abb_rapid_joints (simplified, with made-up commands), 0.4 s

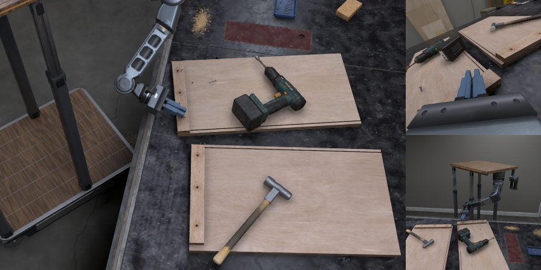R joints 48 88 119 113 -12 -99 67, 373 -615 72, 55 -77 -32, -83 -54 -13, 7. Torso joints 312. Camera -333 -1556 1728, 36 41 -84, 80 -60 4
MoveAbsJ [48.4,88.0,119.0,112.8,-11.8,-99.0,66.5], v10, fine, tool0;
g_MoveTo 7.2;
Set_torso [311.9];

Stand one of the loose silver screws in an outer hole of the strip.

MoveAbsJ [48.4,88.0,118.8,111.7,-12.1,-97.9,66.9], v20, fine, tool0;
g_MoveTo 4.5;
